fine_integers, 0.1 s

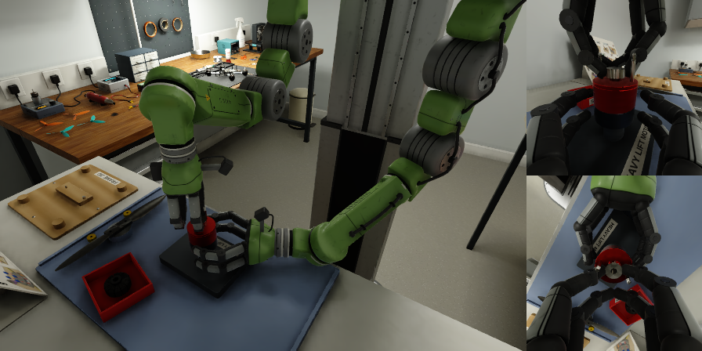R 481 -165 132, 0 0 -100, 77 64 0, 18, tips 18 -17 146, 18 17 146, -18 5 142, -18 -6 142. L 469 -149 75, 51 -86 0, -86 -51 0, 72, tips 19 44 146, 18 -44 146, -18 -43 147, -18 44 146. Base. Camera 784 213 549, -69 -46 -56, -56 83 0
48128,-16478,13245,-13391,-28413,-16,1846,1816,-1741,14620,1842,1705,14600,-1842,526,14173,-1842,-612,14208,46877,-14913,7548,15965,-9027,15900,7203,1892,4425,14606,1842,-4378,14649,-1842,-4341,14670,-1842,4422,14637,0,0,0

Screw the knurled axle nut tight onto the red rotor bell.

47205,-16734,13254,-20287,-23971,-16,373,1883,-206,13976,1742,-356,13743,-1842,-358,13697,-1842,387,13714,46859,-14862,7521,15967,-9024,15900,7268,1891,4416,14607,1842,-4504,14640,-1842,-4377,14671,-1842,4459,14637,0,6,3
